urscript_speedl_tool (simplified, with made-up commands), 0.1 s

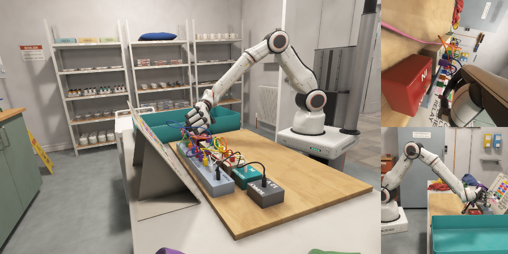R -56 292 857, -82 44 -38, 38 -7 -92, 0, tips 23 55 155, 26 80 157, 9 64 88, -15 61 79, -32 59 72. Base. Camera 388, -2 29 96, 100 6 0

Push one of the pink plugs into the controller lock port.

speedl(in_tool([0.006, -0.004, 0.013, 0.07, 0.02, -0.15]), a=5)
rq_move(254)
set_thumb([0.000, 0.000, 0.000])
set_index([0.000, 0.000, 0.000])
set_middle([0.000, 0.000, 0.000])
set_ring([0.000, 0.000, 0.000])
set_little([0.000, 0.000, 0.000])
set_base([0.000, 0.000, 0.00])
